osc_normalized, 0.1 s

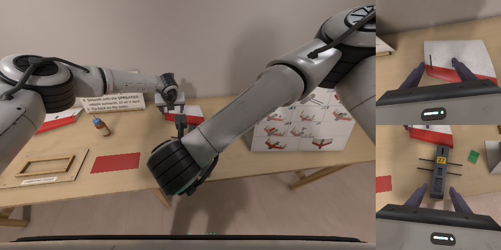R 345 0 106, 47 -8 -88, -16 -99 0, 74. L 667 87 32, 44 5 -90, 12 -99 0, 91. Base. Head 0 49. Camera 148 0 508, 66 0 -75, 0 -100 0

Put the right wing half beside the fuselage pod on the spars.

[0.000, 0.000, 0.000, 0.000, 0.000, 0.000, -0.16, 0.000, 0.000, 0.000, 0.000, 0.000, 0.000, -0.23, 0.000, 0.000, 0.000, 0.000, 0.000]
